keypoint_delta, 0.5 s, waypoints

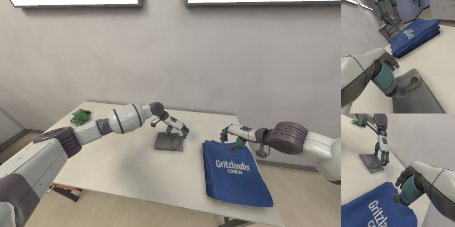R 303 508 358, -6 99 12, -44 -14 89, 27, tips 21 34 153, 30 82 155, 6 82 155. L 46 624 502, 11 99 -1, -99 11 12, 74, tips 21 -11 153, 30 -105 154, 6 -105 155. Base. Head 8 40. Camera 1510, 0 64 77, 100 0 0

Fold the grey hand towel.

R500500500498500504502501496t500500500i500500500m500500500 L493541501495501500504500499t500500500i500500500m500500500 B500500500
